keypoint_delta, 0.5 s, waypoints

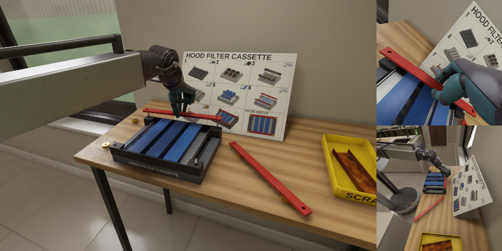R -50 324 655, -2 100 -4, 39 4 92, 18, tips 16 31 122, 24 64 123, 7 64 123, -8 29 64, -17 31 56. Base. Camera 425, -3 50 86, 100 6 0

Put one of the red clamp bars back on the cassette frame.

R500511499506500514495499487t500510497i499495499m500495498r500500499l501500501 B500500500
